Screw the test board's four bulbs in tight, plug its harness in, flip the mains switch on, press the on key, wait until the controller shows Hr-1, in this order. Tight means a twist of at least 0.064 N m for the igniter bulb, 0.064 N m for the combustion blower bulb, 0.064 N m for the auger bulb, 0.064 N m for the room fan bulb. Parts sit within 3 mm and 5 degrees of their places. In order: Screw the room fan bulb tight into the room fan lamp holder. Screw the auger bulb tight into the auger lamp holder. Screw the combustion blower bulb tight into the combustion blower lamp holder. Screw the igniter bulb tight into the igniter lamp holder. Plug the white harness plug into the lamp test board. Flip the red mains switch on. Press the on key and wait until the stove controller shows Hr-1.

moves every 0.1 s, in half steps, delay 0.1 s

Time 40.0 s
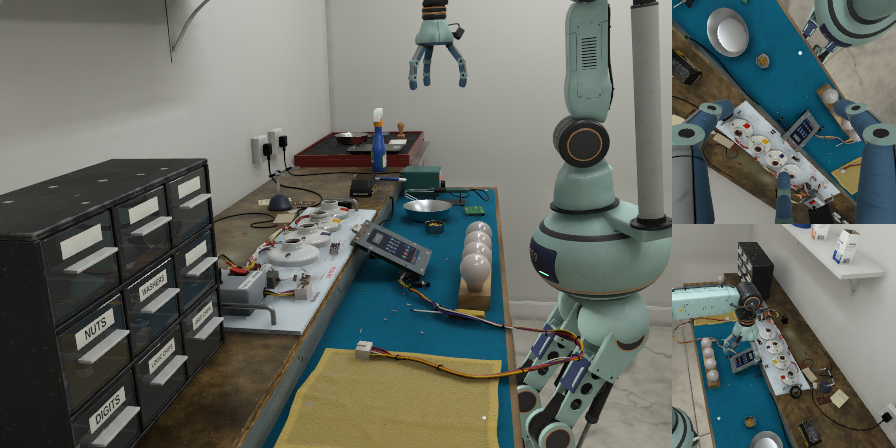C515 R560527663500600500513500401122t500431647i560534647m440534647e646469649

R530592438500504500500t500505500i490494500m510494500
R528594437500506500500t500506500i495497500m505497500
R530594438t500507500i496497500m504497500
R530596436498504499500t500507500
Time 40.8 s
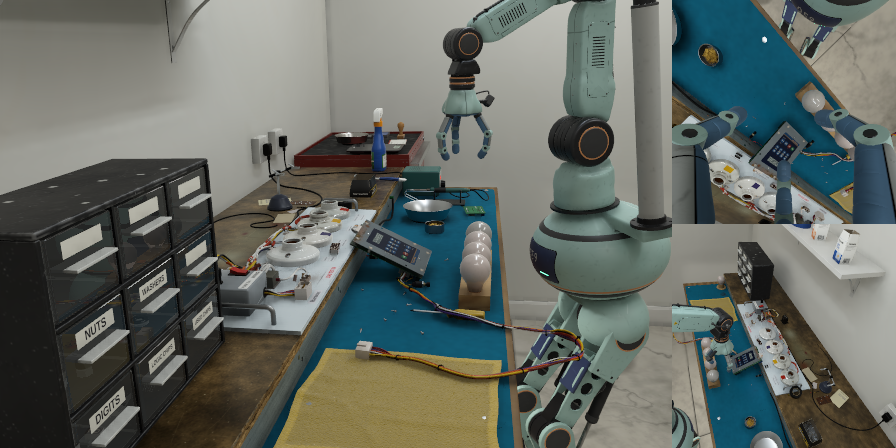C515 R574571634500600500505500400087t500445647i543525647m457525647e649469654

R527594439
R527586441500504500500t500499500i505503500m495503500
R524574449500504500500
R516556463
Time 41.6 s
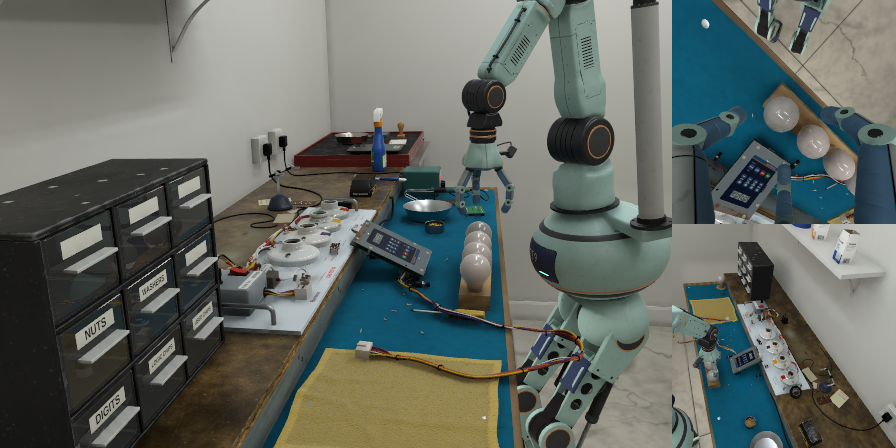C515 R581594618500600500501500400093t500445647i547527647m453527647e635470649

hold
hold
R497508501t500506500i496498500m504497500
R497520503
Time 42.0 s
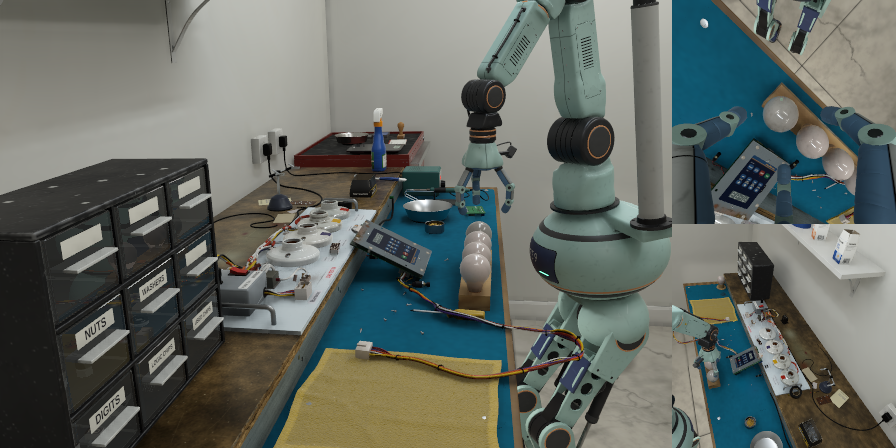C515 R581595618500600500501500400092t500446647i547527647m453527647e635471649

R497538503i496498500m504498500
R497552501t500505500i496498500m504498500
R497556501t500505500i496498500m504498500
R500552500t500505500i496497500m504498500
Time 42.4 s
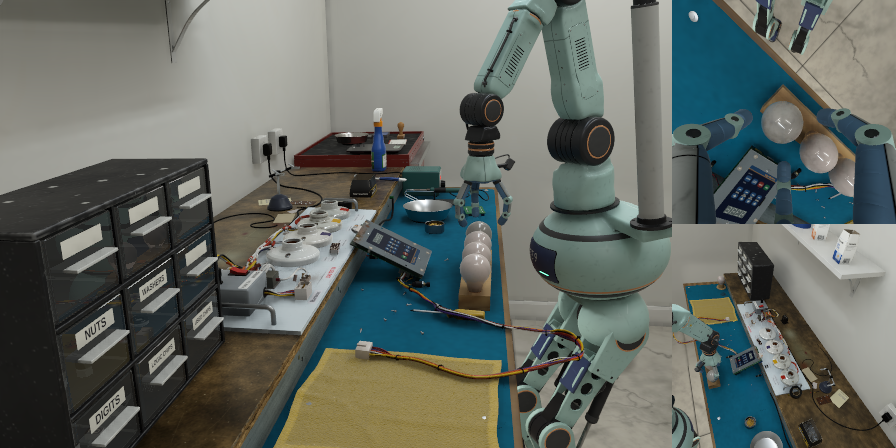C515 R580603619500600500501500400081t500453647i543525647m458524647e629472646

R500540500t500505500i496497500m504498500
R500526500t500505500i496497500m504498500
R500512500t500505500i496498500m504497500
Rt500505500i495498500m504497500
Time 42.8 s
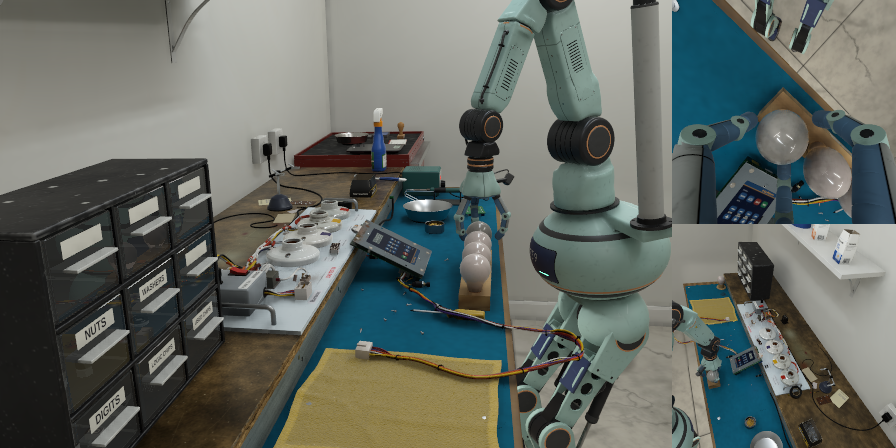C515 R580611619500600500501500400070t500459647i538522647m462522647e621474642

Rt500505500i495498500m504497500
Rt500505500i495498500m505498500
Rt500505500i496497500m505498500
Rt500499500i496497500m505498500
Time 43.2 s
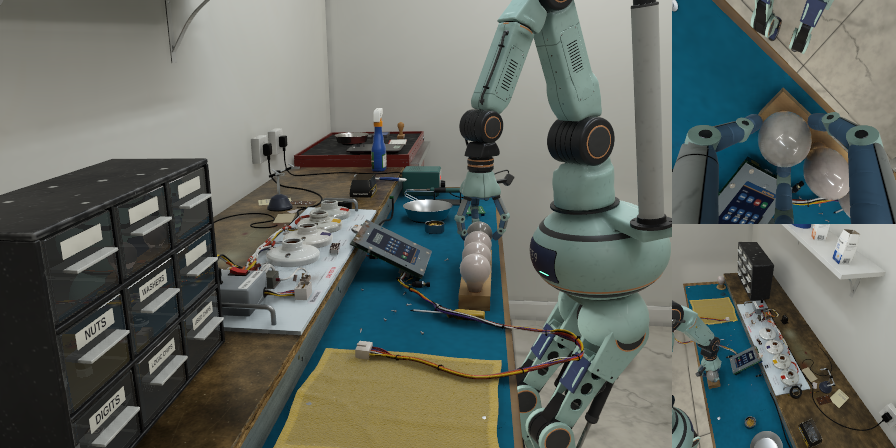C515 R580611619500600500501500400059t500464647i533519647m467519647e621474642

Rt500501500i499499500m502499500
Rt500507498i492496498m507495498
Rt500513496i486493495m513492495
Rt500515496i482490494m517490494
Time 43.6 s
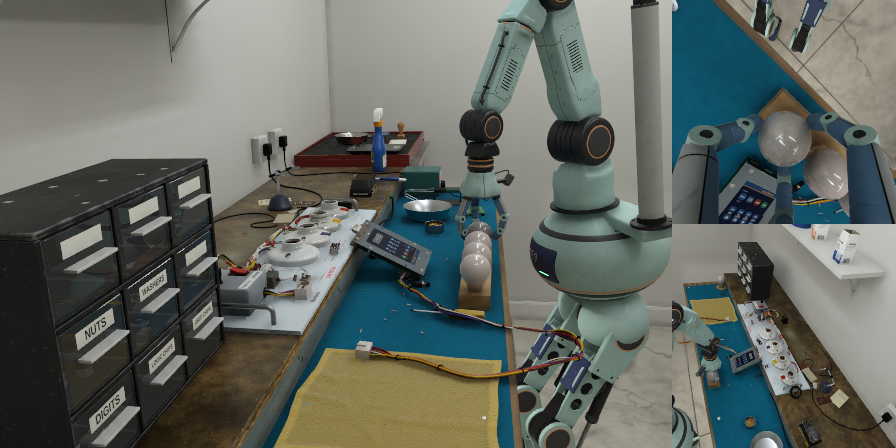C515 R580611618500600500501500400057t500465646i532518647m468519647e621474642

Rt500514496m517490494
hold
R500498500
R500488500
R500472500
R500448500
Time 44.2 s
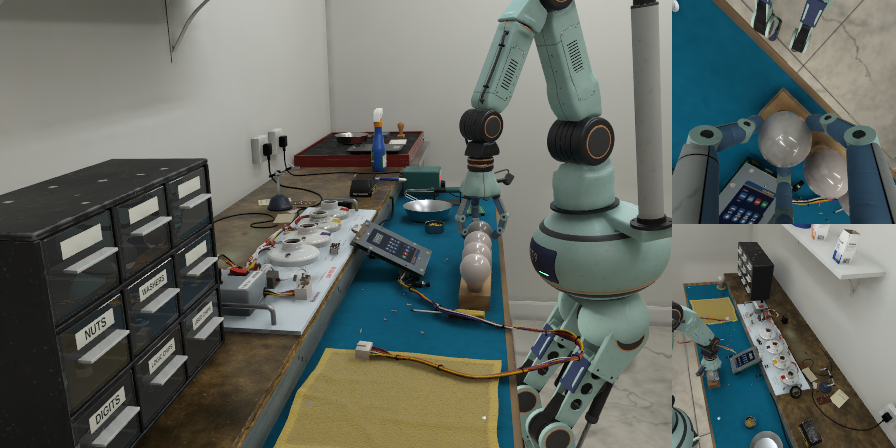C515 R580609619500600500501500400056t500466646i531518646m468518646e623473643

R499426502
R492414506500496500500
R481412513500492500500
R459416523500484500500
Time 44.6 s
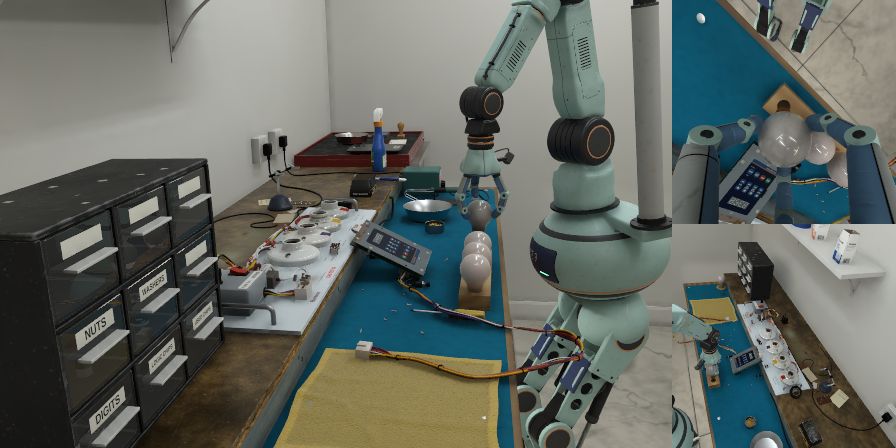C515 R579593619500600500503500400056t500466646i531518646m468518646e637470650

R441428534501476498500
R421442546503468499500
R410456552502464501500
R405464556500462500500
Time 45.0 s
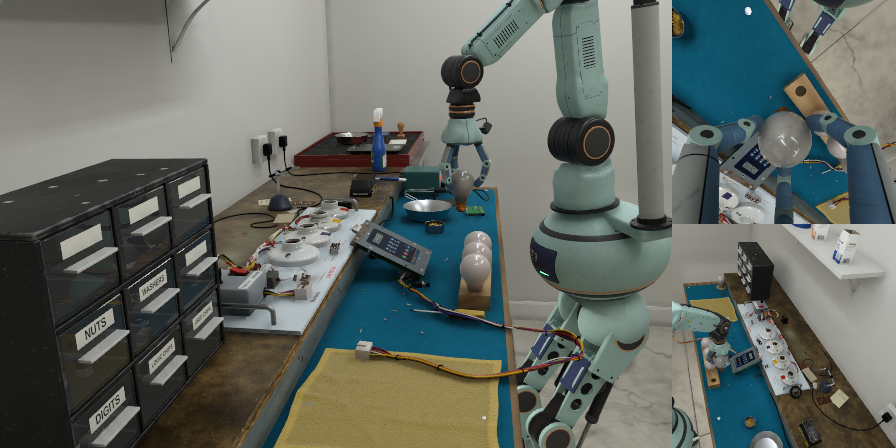C515 R565578628500600500522500403056t500466646i531518646m468518646e635470650

R402470557500460500500
R400476559502458501500
R400480559502458501500
R402486557501460503500
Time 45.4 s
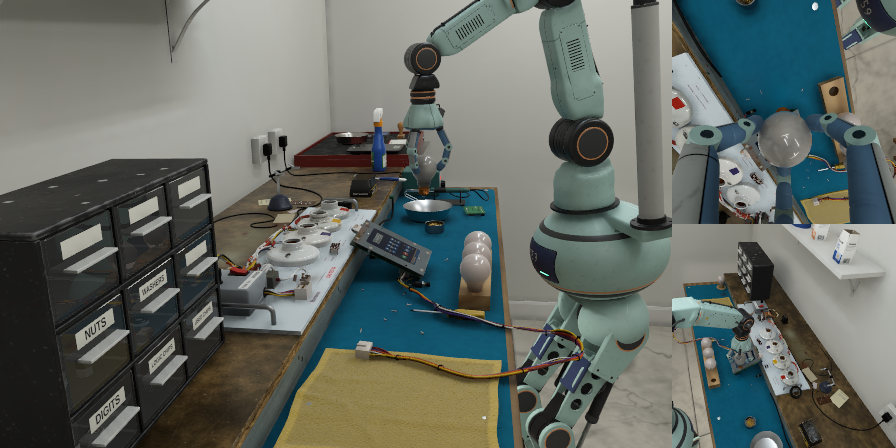C515 R547572639501600499547499412056t500466646i531518646m468518646e625473649

R400492559501460503500
R400496559500458500500
R397500560500458500500
R397502560501458503500
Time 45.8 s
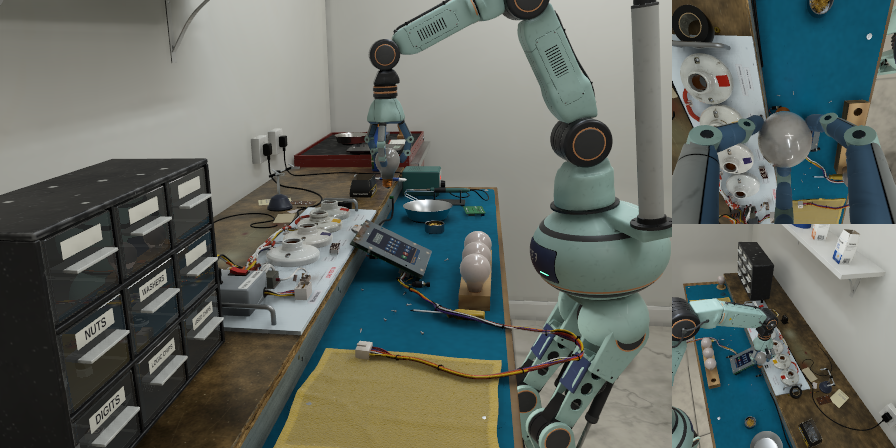C515 R526570652501600499572499430056t500466646i531518646m468518646e608479651

R400502559501460503500
R410500552501464503500
R424500543499468502500
R446500531499476502500
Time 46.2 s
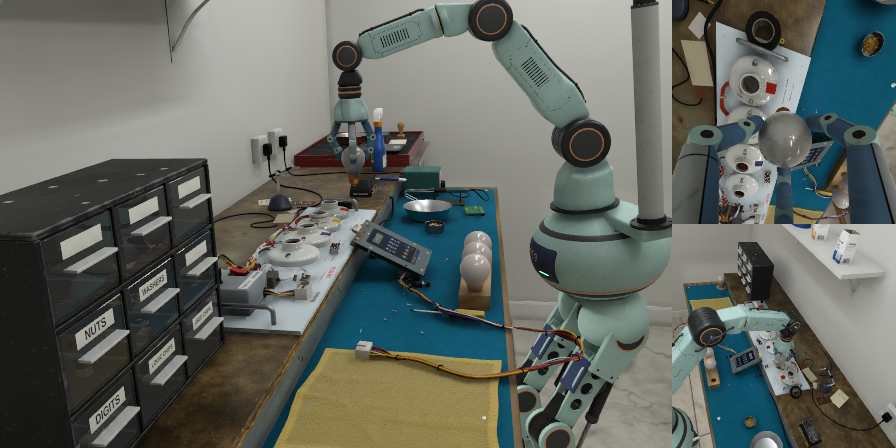C515 R503570666501600500590499457056t500466646i531518646m468518646e587493657

R467502519501486503500
R485500508
hold
R500500500500500500500
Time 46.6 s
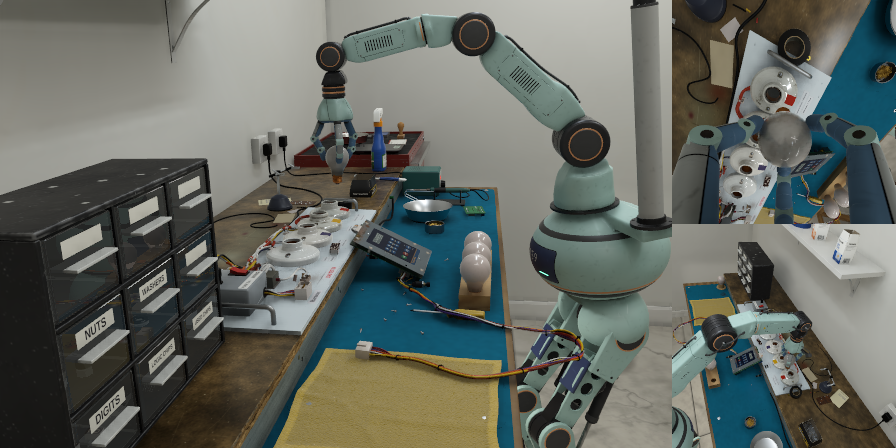C515 R497570670500600500594500465056t500466646i531518646m468518646e583497658

hold
hold
R493504502
R486510506499500497500
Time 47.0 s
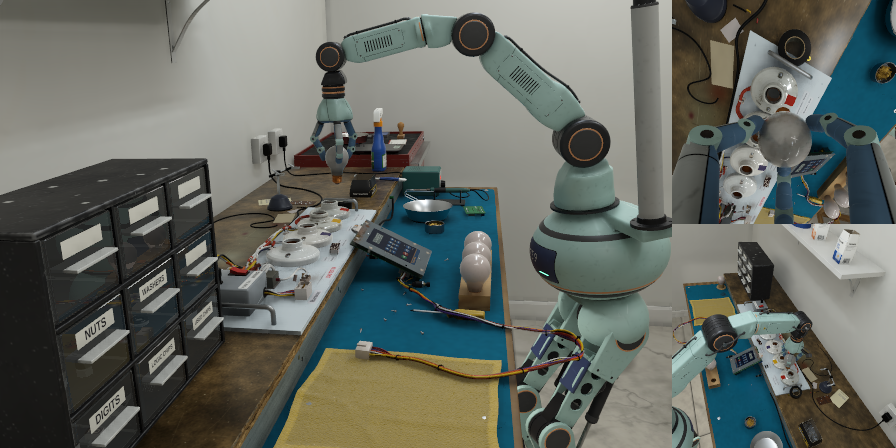C515 R497570670500600500594500465056t500466646i531518646m468518646e582498659

R473522513499500496500m516489494
R466532516500500494500
R475542513
R487546508
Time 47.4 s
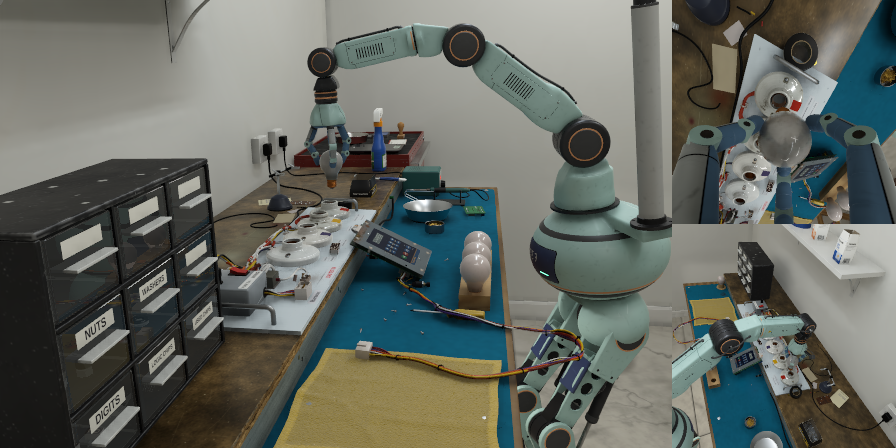C515 R491576673504600500594496465056t500466646i531518646m468518646e574507661

R497540503500500500500
R500534500
R500528500
R500524500
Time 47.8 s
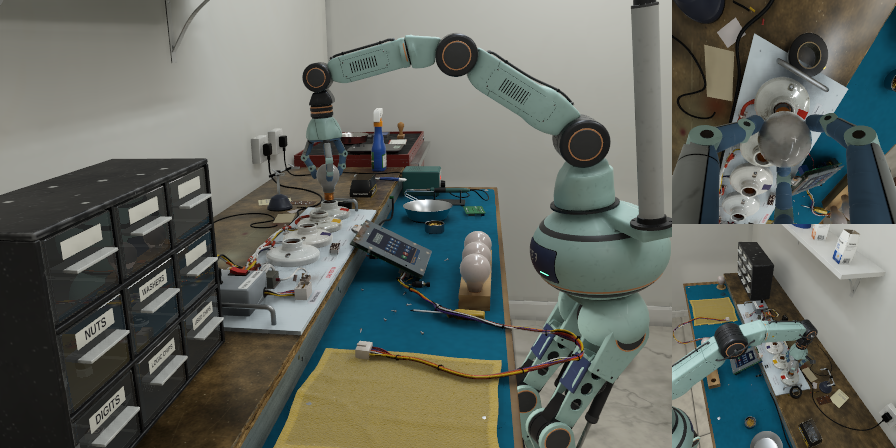C515 R490583673504600500594496465056t500466646i531518646m468518646e573509661

R500522500
R500518500
R500510500
hold
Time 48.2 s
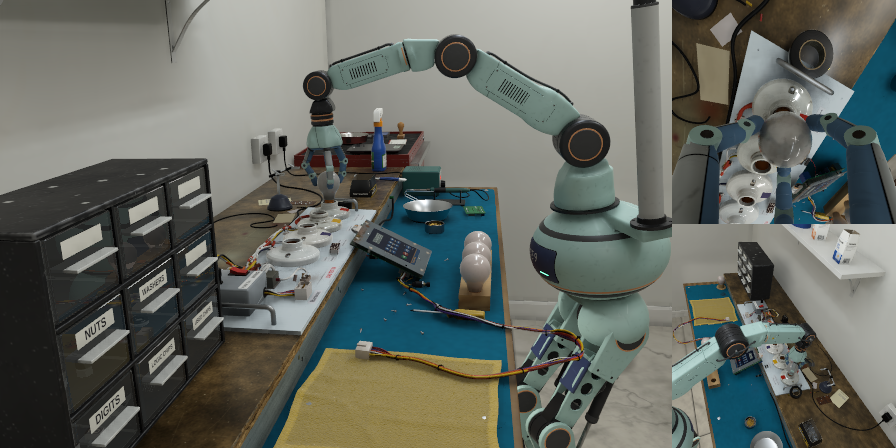C515 R490588673504600500594496465055t500466646i531518646m468518646e573509661

hold
R498506499500530500500
R499506497503560499500
R499506497504582499500
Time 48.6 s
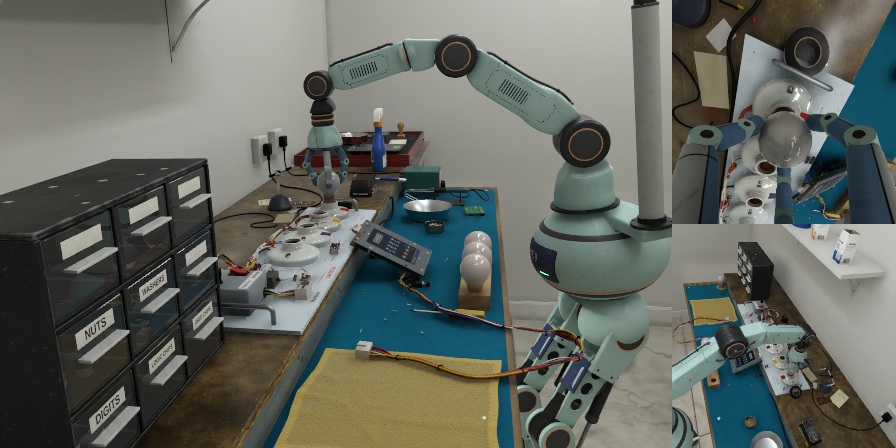C515 R490588673504600499584496446055t500466646i531518646m469518646e573509661

R499508497504596501500
R498506499504600501500
R498506499504600499500
R499506497504602499500
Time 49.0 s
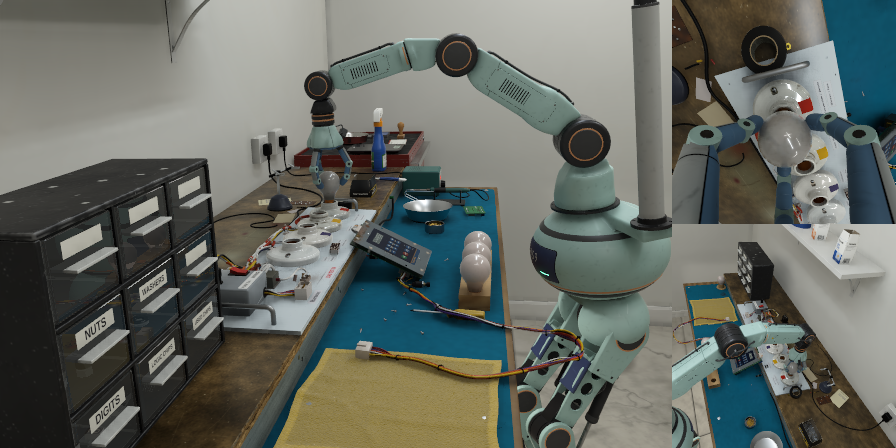C515 R491588673503600500529499404055t500465646i532517646m469518646e573509661

R499506497504602501500i482492494m514490496
R499506497504602501500
R498506499504602499500
R498506499504600499500
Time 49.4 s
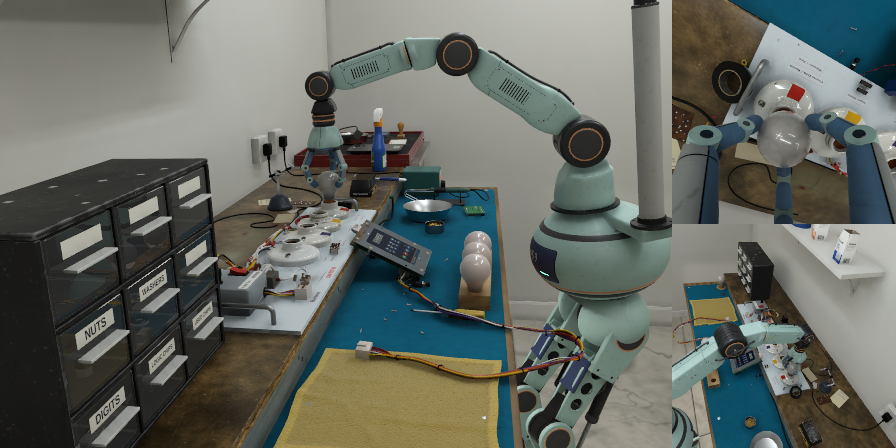C515 R491588673503600500464501407055t500465647i531517646m469517645e573508661

R498506499504602501500
R498506499504602501500
R498506499503602499500
R498506499503600499500
